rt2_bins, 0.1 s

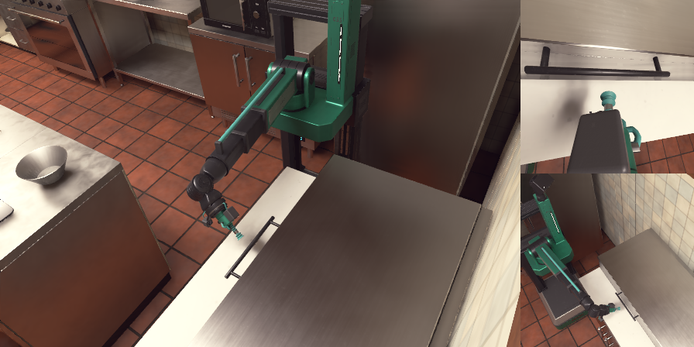R 772 257 173, 17 82 -54, 91 7 40, 40. Camera 1264 774 1121, -55 -46 -70, -56 82 -10

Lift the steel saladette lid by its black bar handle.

0 128 128 128 128 128 128 0
